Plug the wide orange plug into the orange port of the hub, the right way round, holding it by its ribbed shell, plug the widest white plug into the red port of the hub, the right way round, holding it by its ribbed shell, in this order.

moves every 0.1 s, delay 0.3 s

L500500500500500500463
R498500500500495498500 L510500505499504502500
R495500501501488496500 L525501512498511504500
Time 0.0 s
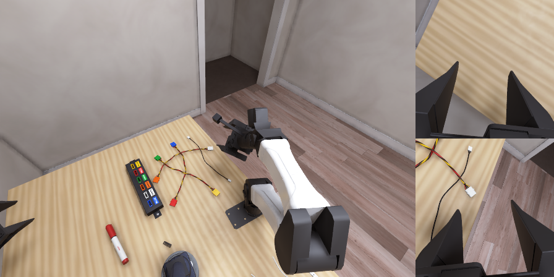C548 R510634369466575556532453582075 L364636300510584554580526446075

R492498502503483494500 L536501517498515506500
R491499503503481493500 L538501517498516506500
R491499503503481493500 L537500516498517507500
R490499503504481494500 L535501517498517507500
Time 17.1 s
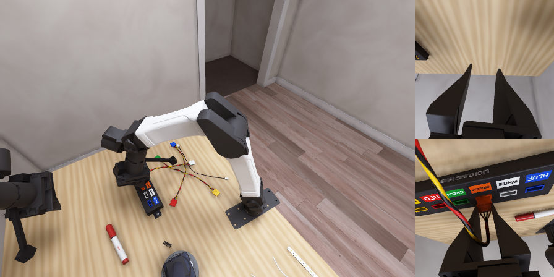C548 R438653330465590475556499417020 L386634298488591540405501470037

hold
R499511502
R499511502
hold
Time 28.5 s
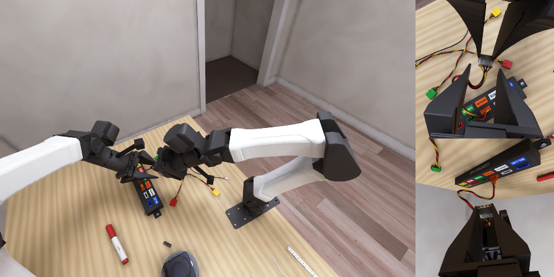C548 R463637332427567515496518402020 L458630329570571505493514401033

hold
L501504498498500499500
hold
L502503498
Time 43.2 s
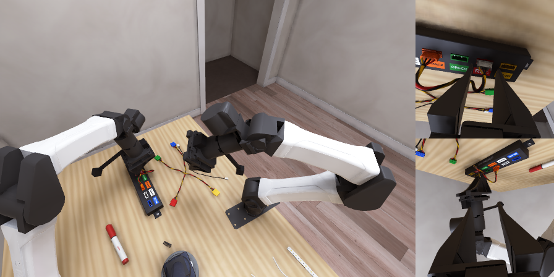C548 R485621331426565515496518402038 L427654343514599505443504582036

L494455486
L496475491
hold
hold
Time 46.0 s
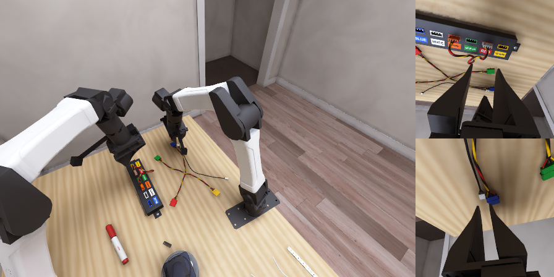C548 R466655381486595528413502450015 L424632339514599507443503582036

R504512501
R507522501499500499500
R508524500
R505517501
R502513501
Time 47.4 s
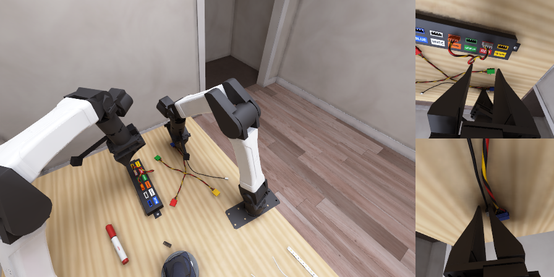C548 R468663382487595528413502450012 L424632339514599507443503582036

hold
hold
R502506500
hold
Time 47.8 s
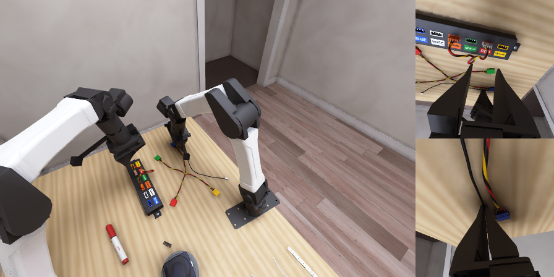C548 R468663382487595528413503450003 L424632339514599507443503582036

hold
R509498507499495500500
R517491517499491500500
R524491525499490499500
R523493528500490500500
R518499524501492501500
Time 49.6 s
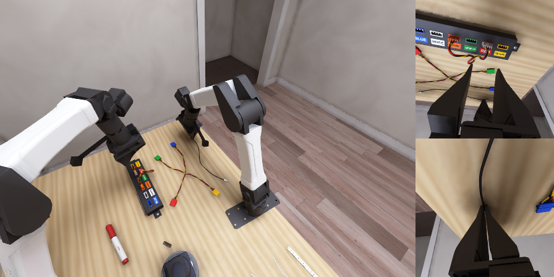C548 R480663395482595524425503433015 L424632339514599507443503582036

R503473495
R507457491
R509449486
R508459486
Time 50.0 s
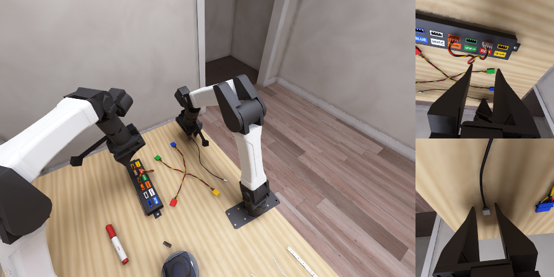C548 R480661394482595524426503433030 L424632339514599507443503582036

R504477491
hold
hold
hold
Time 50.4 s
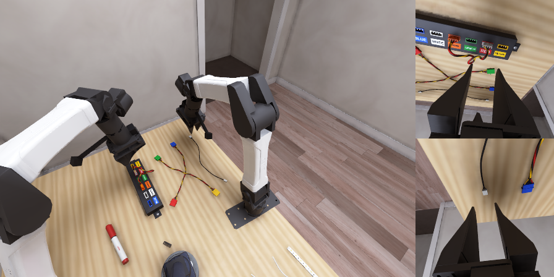C548 R483645390482595524425503434030 L424632339514599507443503582036

hold
hold
hold
hold
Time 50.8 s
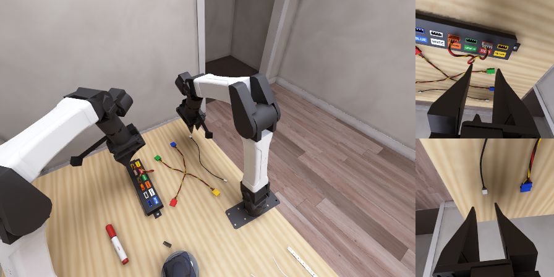C548 R483645389482595524425502434030 L424632339514599507443503582036

hold
hold
hold
hold
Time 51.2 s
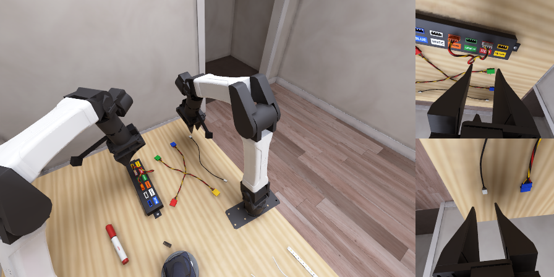C548 R483645389482595524425502434030 L424632339514599507443503582036

done
